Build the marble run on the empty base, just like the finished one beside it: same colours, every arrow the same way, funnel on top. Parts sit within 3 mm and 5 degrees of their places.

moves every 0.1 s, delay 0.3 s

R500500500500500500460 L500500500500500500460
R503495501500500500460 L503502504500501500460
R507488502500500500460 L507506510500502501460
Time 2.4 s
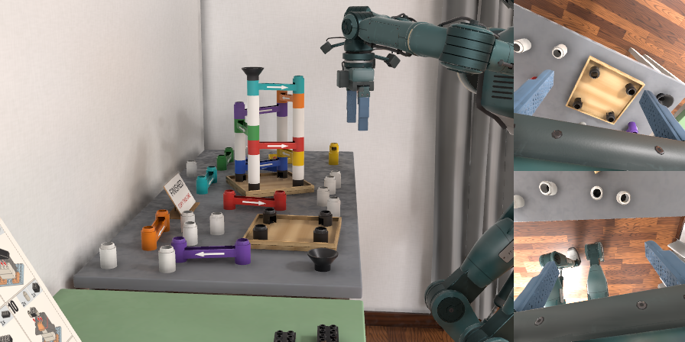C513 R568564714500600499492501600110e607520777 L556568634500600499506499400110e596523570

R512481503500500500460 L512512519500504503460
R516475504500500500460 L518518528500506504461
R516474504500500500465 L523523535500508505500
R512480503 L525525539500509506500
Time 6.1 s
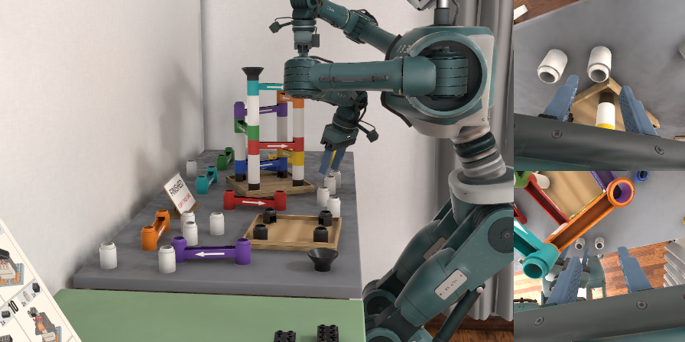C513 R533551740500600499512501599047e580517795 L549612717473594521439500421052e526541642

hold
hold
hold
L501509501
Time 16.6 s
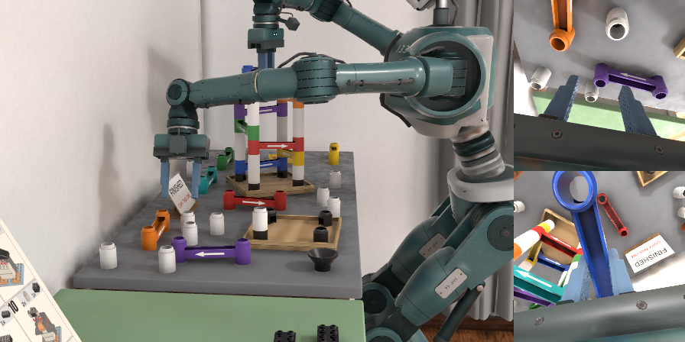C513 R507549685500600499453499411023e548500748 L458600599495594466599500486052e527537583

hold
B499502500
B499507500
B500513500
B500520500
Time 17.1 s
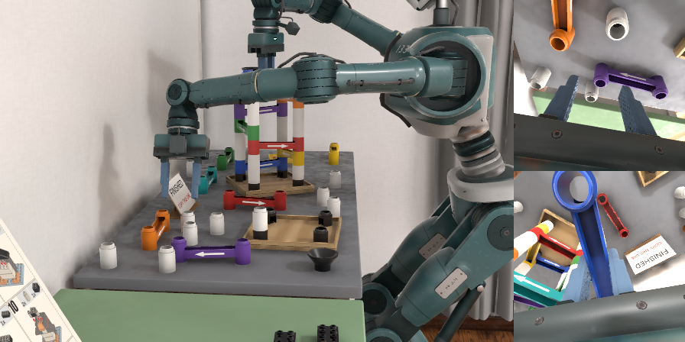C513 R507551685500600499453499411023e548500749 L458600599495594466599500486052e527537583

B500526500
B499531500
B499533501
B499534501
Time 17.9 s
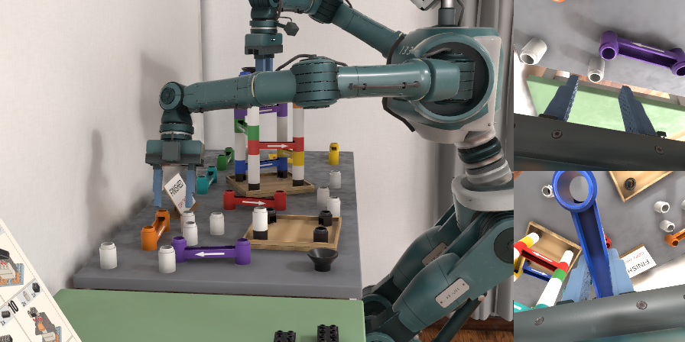C513 R505551666500600499454499411023e546500729 L457600580495594466599500487052e526538563

B499514500
B500507500
hold
hold
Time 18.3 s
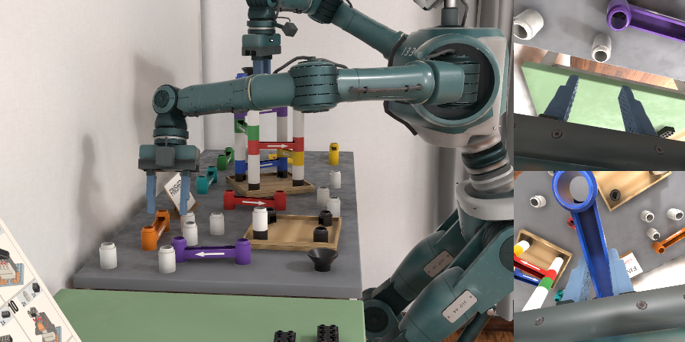C513 R504551654500600499454500411023e545500718 L455600568496594466599500487052e524538552

hold
hold
hold
hold
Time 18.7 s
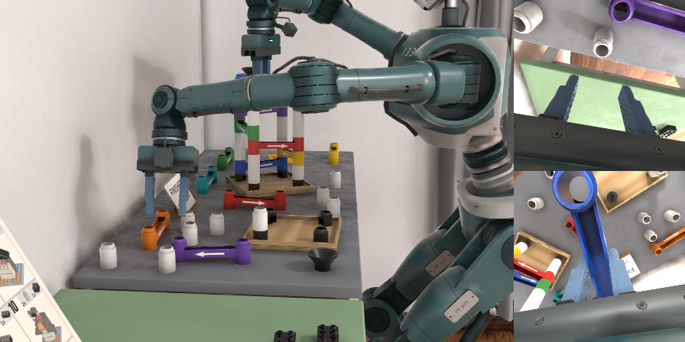C513 R503551653500600499454499411023e544500716 L455600567496594466599500487052e524538550

R503505496500496500500 L500507501
R507512491500491500500 L499514501
R512521485500482500500 L499522502
R516528480500474500500 L499524502
R519533476500469500500 L499521502500501500500
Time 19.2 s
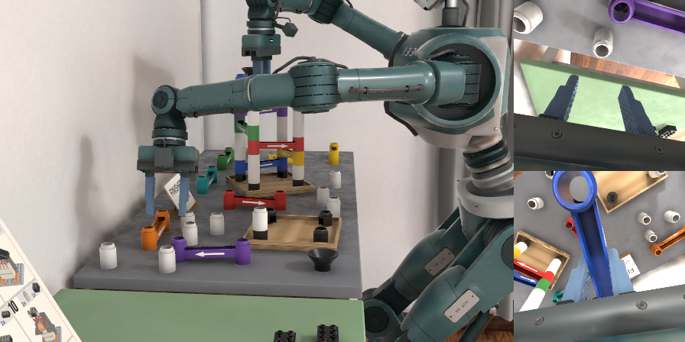C513 R504551652500600499456499410023e544500716 L455601567495594466599500487052e524538550

R520536474500467500500 L499515501
R521537473500466500500 L500508501
R521537474499466500500 L500503500
R521537474499466500500
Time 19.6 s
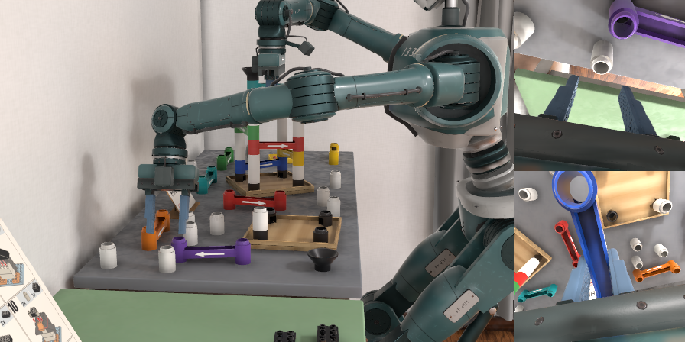C513 R510563644500600499489499401023e541506713 L455610568495594466599500486052e523542552

R521537473500466500500
R521537473500465500500
R521537474500465500500
R521537474500465500500
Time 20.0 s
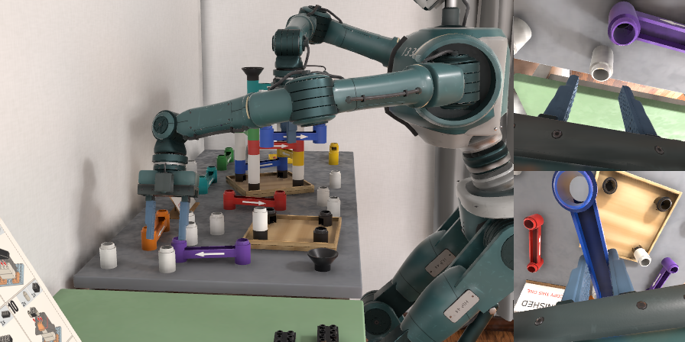C513 R520579632501600499540499408023e536514706 L455612568495594466599500486052e523544553

R520536474500466500500
R518531478499469500500
R515525481499472500500
R510519486500479500500
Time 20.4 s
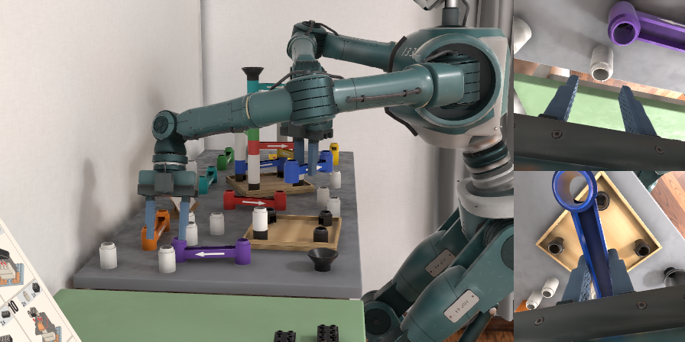C513 R529595621501600499581499441023e532524695 L455612568495594466599500486052e523543553

R507513490500487500500
R504506496
hold
R500500500500500500500
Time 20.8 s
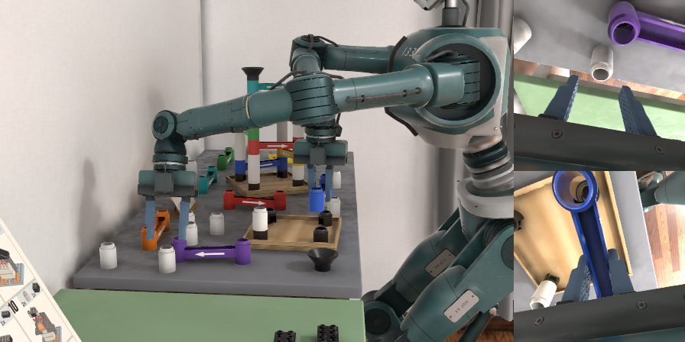C513 R535607612501600499598499478023e532532686 L455612568495594466599500486052e523543553

hold
R500501500 L500501500
R500507501 L500509500
R499513500 L500519500
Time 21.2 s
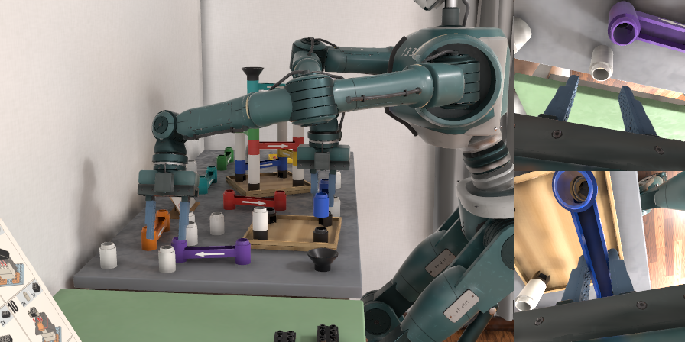C513 R536608611501600499599499483023e532533685 L455612568495594466599500486052e523543553

R499514500 L500526500
R500512500 L499526500
R501509500 L500521500
R500506500e500501499 L500514500500500500460
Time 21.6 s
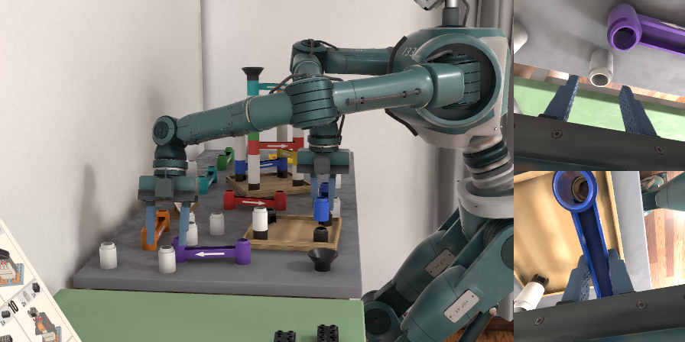C513 R536611611501600499599499483023e532535684 L455616568495594466599500486052e523546553

R500505500e501499498 L500507501500500500460
R500505500 L500502500500500500460
R500504500 L500500500500500500460
R500501500
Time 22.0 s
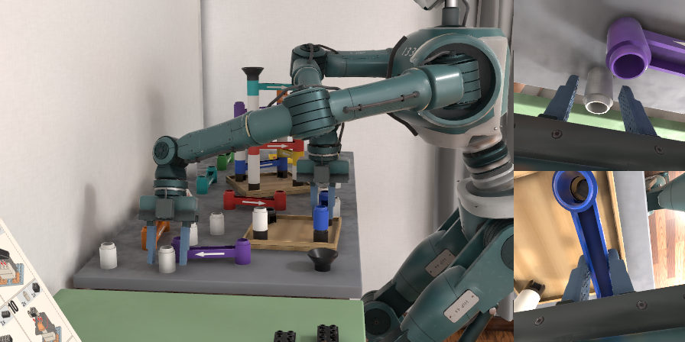C513 R536615611501600499599498483023e532537684 L455625568496594466599500486051e522550556

R500502500
hold
hold
R500501500500500500514
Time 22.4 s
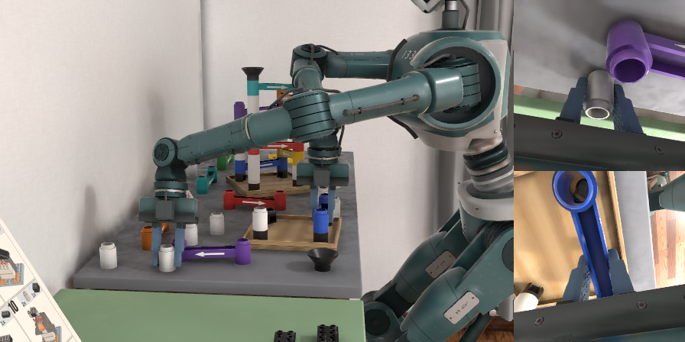C513 R536617611501600499599499483023e532537683 L455626568495594466599500486031e522551556

hold
hold
hold
R500498500 L500499500
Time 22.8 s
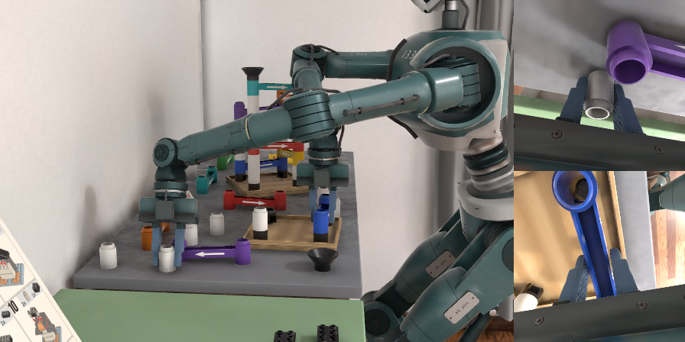C513 R536617611501600499599498483033e532537683 L455626568495594466599500486031e522551556

R500491500 L500491500
R500482500 L501480500500501500500
R501471505 L503467504500504500500
R502465512500500500515 L507459509500507500500
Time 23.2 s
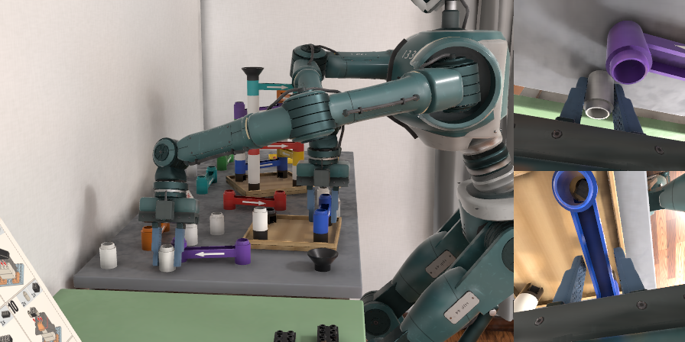C513 R536617611501600499599498483037e532537683 L455626568495594466599500486031e522551556

R504469528502500500500 L514459521500512500500
R507479542503499500500 L522466531500516499500
R508489551503499499500 L528479539500517499500
R509497555504500499500 L531492543500518499500
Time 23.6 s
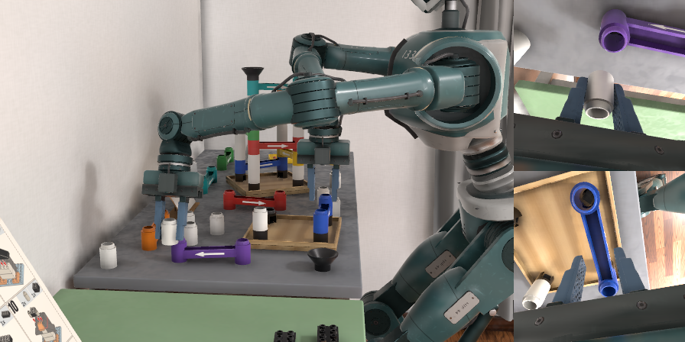C513 R537604615501600499599499483042e532530687 L457610571492594466598500478031e524544551

R509502557506500499500 L532501545500518499500
R509504557506499499500 L533504546500518499500
R509505557505499498500 L533505547500518500500
R509505557505500499500e516494543 L533505547500519500500
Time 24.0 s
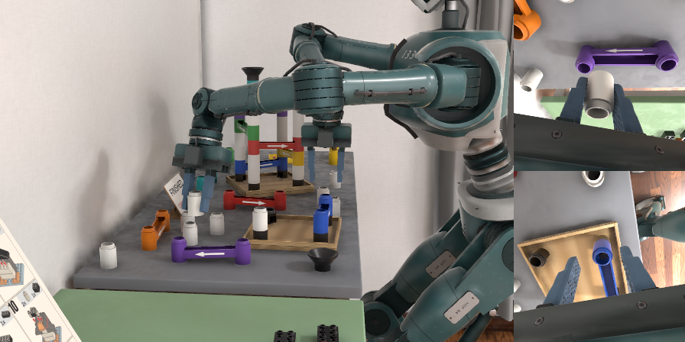C513 R540600637501600504599499484052e533524705 L469603588484594469588500453031e526538547

R509505557506499499500 L533505547501519499500
R509504556506499499500 L533505545501518499500
R509504557506500499500 L534505546500518500500
R510504556506500499500 L532504546500518500500e491499527
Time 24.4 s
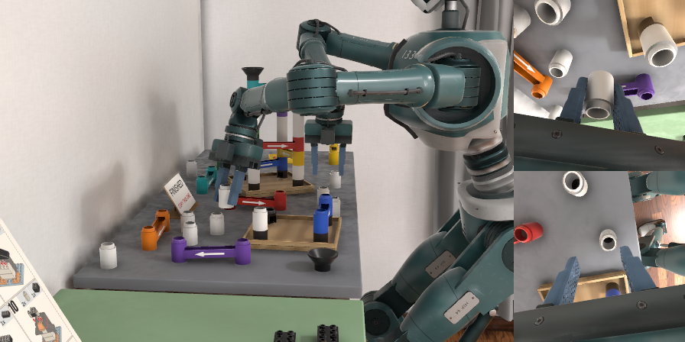C513 R544602662502599511599500485052e539522724 L483605608476594474572500430031e524539551

R509504556506499499500 L529503541500517500500
R509504557506499499500e538501541 L525503535500515499500
R509503556505499499500e544502540 L519503525500510499500
R509503556505499499500e549512538 L513502517501507500500
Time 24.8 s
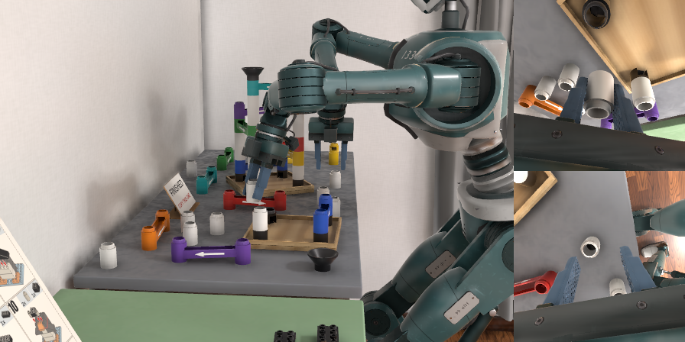C513 R548604686503598520599500486052e550522743 L498607627470594482550500414031e520539561

R509505555506499499500e554526538 L506501509
R509506556506500499500e559529534 L502500503500501500500
R508508551505500500500e554525522
R507511543505500500500e545520515
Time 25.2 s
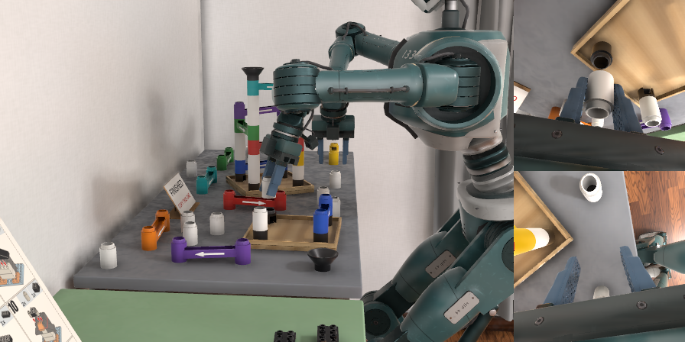C513 R552605710504596526599500487052e569524761 L505608637468594487537500407031e518540570

R504513530e530516508
R501513518502500500500 L499500500
R500509508
R500503502
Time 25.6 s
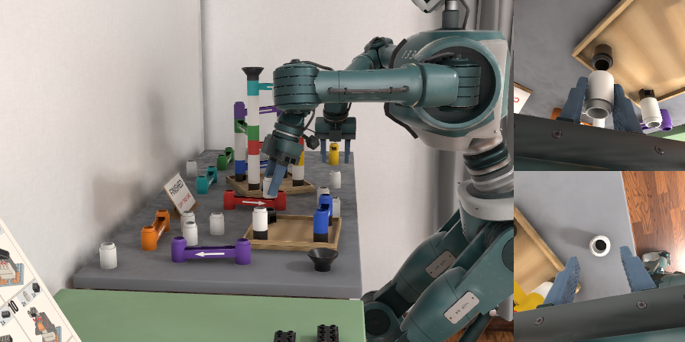C513 R555609730504595532599500487052e593536772 L506608638468594487537500407031e518540570

hold
hold
R500509500 L500508500
R501519500 L500515500
R501525499 L499516500
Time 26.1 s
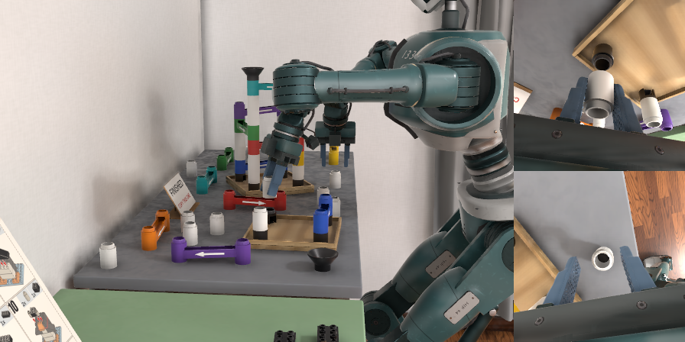C513 R555612734504594533599500487052e597538773 L505608638468594487537500407031e518540571

R501526499 L500514500
R500521500 L500510500
R500514500500499500460e497508499 L500507500e501502500
R500507500500499500460 L500505500e500498502
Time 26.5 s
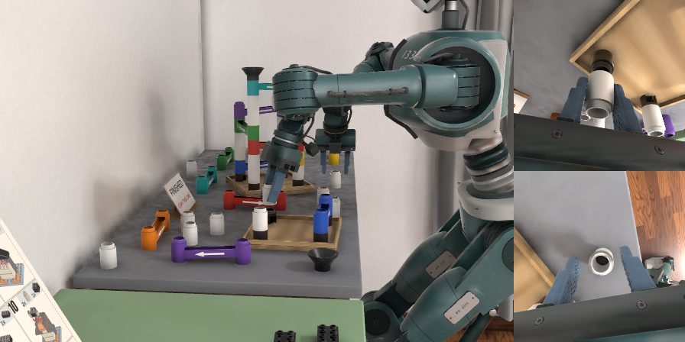C513 R556619733504594533599500487052e594540772 L505612638468594487537499407031e518542571

R501503500500500500460 L500505500e500501502
R500501500500500500463 L500505500e500503501
L500502500
hold
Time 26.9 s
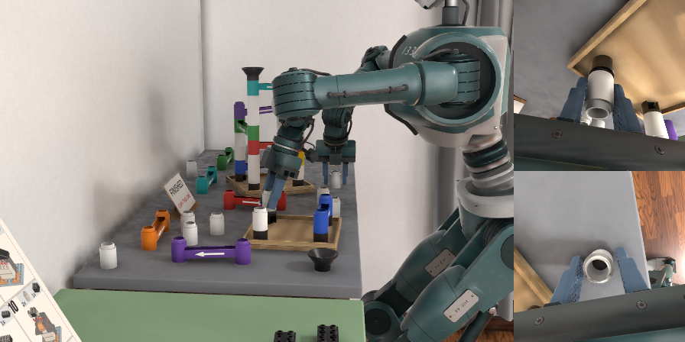C513 R556626733504594534599500488037e592542772 L505616638468594487537500407031e518543572

R500500500 L500501500
hold
hold
L500501500500500500514
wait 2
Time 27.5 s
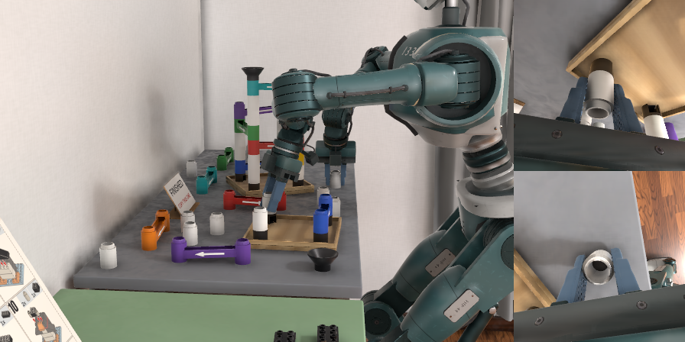C513 R556626733504594534599500488031e592543772 L505617638468594487537500407031e518544572

hold
R500495500 L500495500
R500487499 L500487500
R499477495 L499474499500499500500
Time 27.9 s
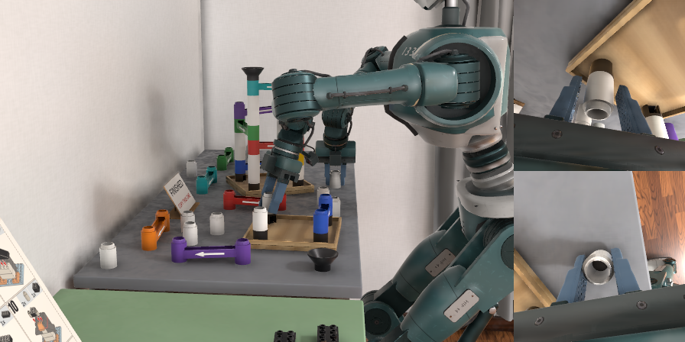C513 R556626733504594534599500488031e592543772 L505617638468594487537500407045e518544572

R498468488 L498462498500496499500
R496464478 L492457494501491497507
R494465467 L484462488503484495500
R493469459e452485484 L474476481504478494500e503492491
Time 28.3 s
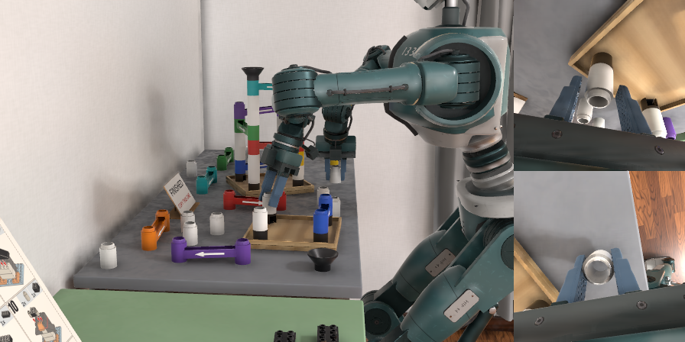C513 R555620732504594533599500488031e593541772 L505612637468594487538500407045e518541571

R493474454 L464493475505475493500
R492478453 L460509472506475493500
R491479450 L458518471506475494500
R492480451 L459523472507475496500
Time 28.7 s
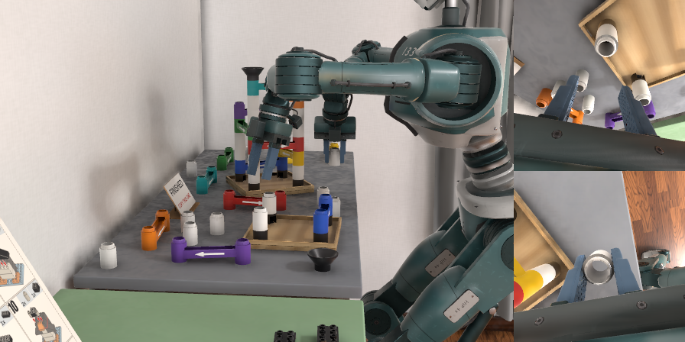C513 R553605719504594534599500488031e580537768 L498596633477596484557500418052e519534566

R492480452 L459523473507475497500
R492479451e461484454 L460522475508474497500
R492480450e467472451 L465519479508475498500
R492480451e474473451 L473515484506479499500
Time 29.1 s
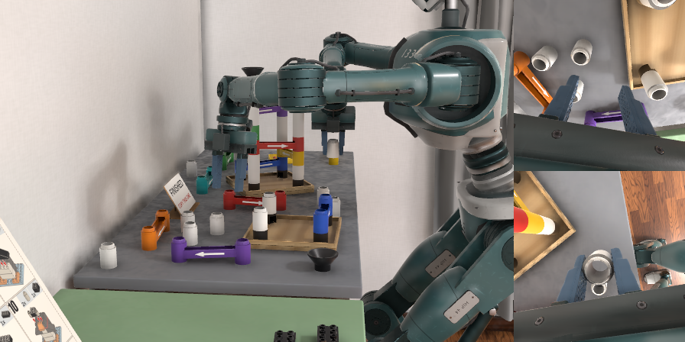C513 R550596698504594534599500488031e557531753 L481602621493599487584499445052e520540561

R492480451e479481453 L480511489505485499500
R492480452 L488507494503492500500
R492480452e489481453 L495503497
R492480452e495475452
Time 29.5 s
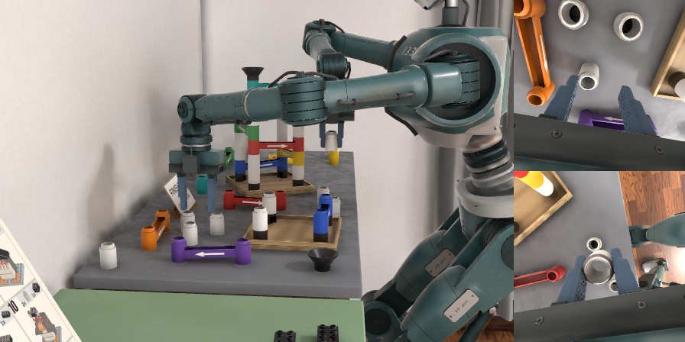C513 R547587677505594534599499488031e542522732 L466611611500600497598499478052e520545561

R492481451e497482453
R491488452e497492454
R492499455e496503456
R494515462e496511462
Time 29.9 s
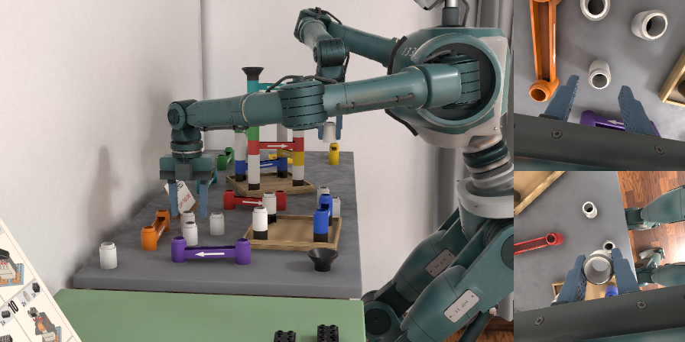C513 R544578656505594534599499488031e537513711 L463612610501600500599499486052e520547562

R495533472
R496542484
R498541494
R500534499
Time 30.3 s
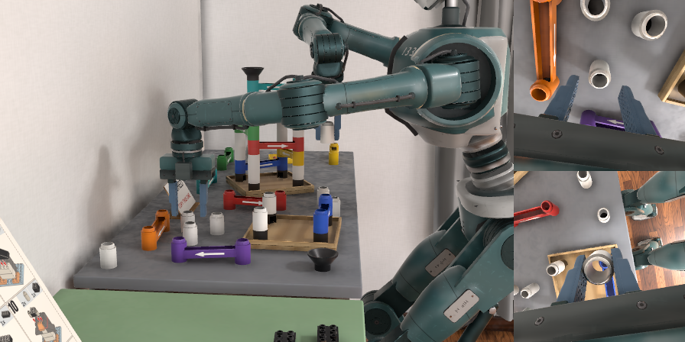C513 R541577636505594534599499488031e535513692 L463612610500600500599500485052e520547562

R500525500
R500515500
hold
hold
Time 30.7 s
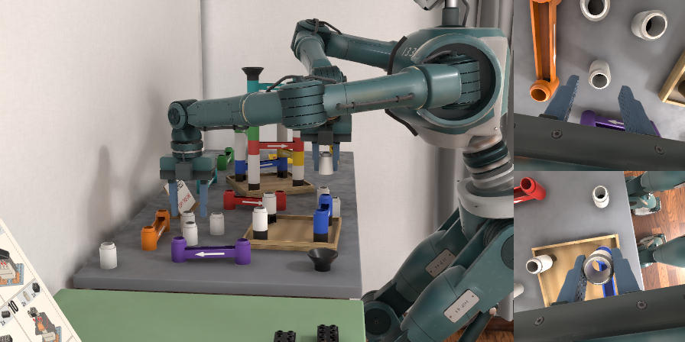C513 R540594632505594534599499488031e533522686 L463612610500600499599500485052e520547562

hold
R500507500 L500510500
R500514501 L500520500
R500516501 L500526500
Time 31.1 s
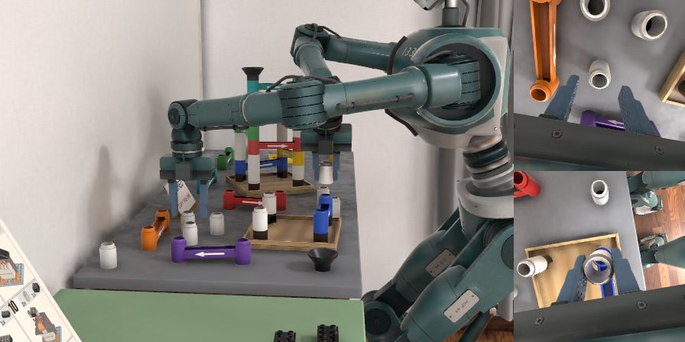C513 R540598632505594534599499488031e533525686 L463612610500600500599500485052e520547562

R500513500 L500526500
R500510500 L501521501
R500507500 L500515500500499500460
R500505500 L500507500500499500460
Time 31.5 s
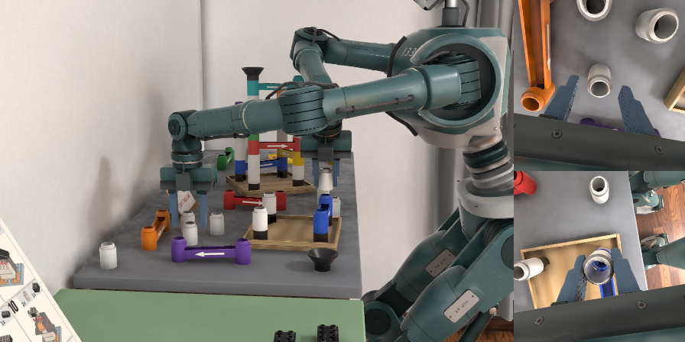C513 R540602632505594534599499488031e533527685 L463619610501600500599499485052e520550563

R500504500 L500502500500500500460
R500503500 L500500500500500501460
R499503500
L500500500500500500500
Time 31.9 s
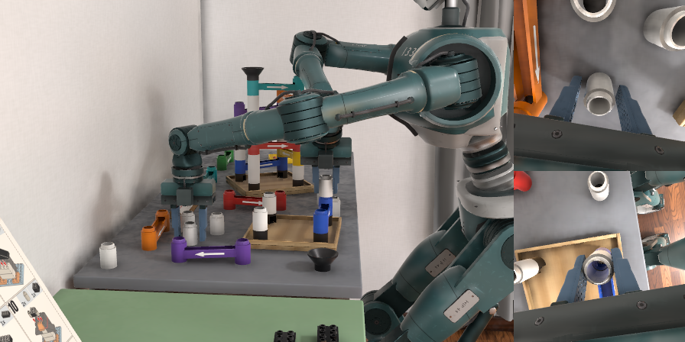C513 R540606632505594534599499488031e532529685 L463626610501600499599499486040e521553564

R500501500
hold
hold
R500501500500500500514
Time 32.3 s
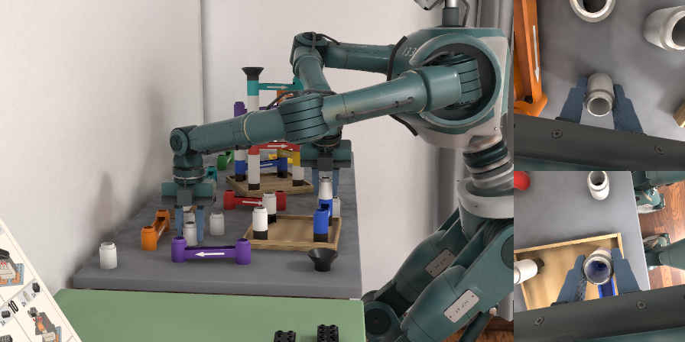C513 R540607632505594534599499488031e532530685 L463626610500600499599500486031e521553564

hold
hold
hold
R500495500 L500495500
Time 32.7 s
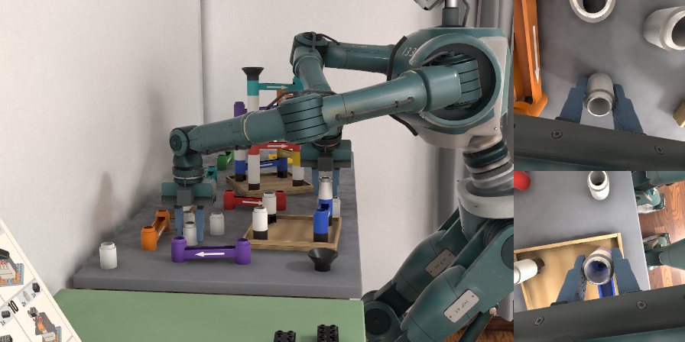C513 R540607632505594534599499488036e532530684 L463626610500600499599500486031e521553564

R500488500 L500486500
R500476501 L505475504500502500500
R501464502 L514467509500503500500
R501459508 L524465516500505500500
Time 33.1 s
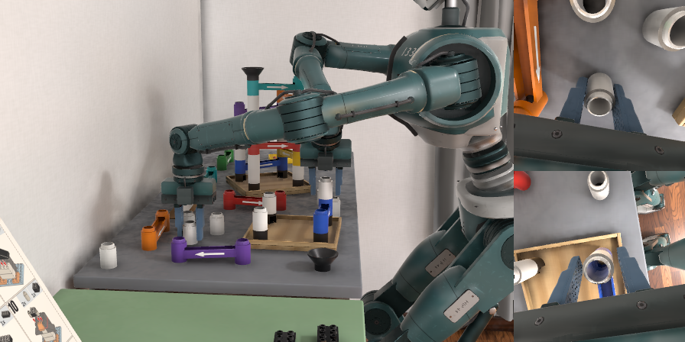C513 R540606632505594534599499488045e532529685 L463625610500600499599500486031e521553564

R503462517 L534470522500506499500
R504474530 L541477527500507499500
R505491541 L544482528500507499500
R505504543 L546485530500507499500
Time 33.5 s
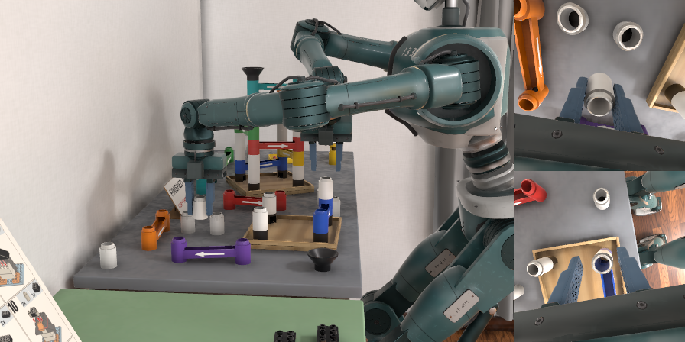C513 R540591635505594533599499488045e533522688 L470611615499600500598501480031e521547559

R505512539 L546486530500506499500
R504513530 L543488528500506500500
R503511522 L538489525500507500500
R501506513 L529491520500506499500
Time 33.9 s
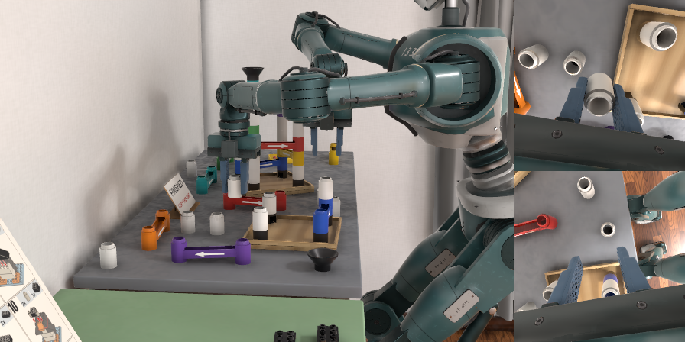C513 R542588651505594533599499488045e534517704 L489603627500600499596500470031e521543558

R500503505 L521494514500504499500
L513497508
L506499504500501500500
hold
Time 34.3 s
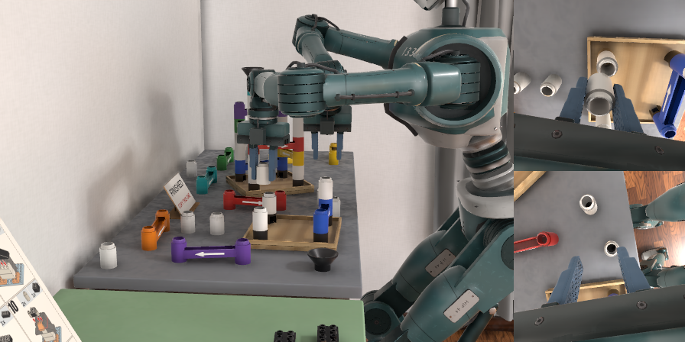C513 R543592659505594534599499488045e535519713 L504599637500600499593500462031e520541562

hold
hold
L499507499
L499514499
L499516500
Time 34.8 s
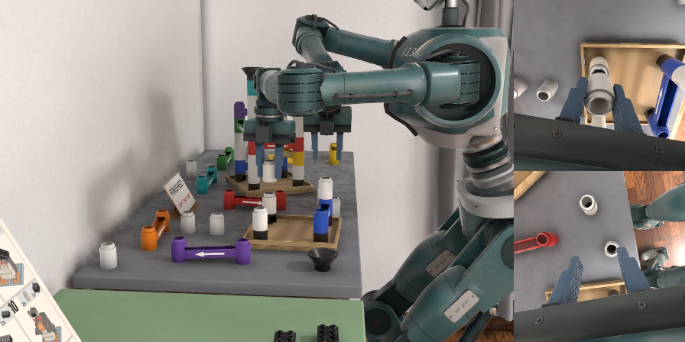C513 R543592659505594534599499488045e535519713 L507598638500600499592500461031e519540563

L500512500
L500509500
L500507500
L500505500
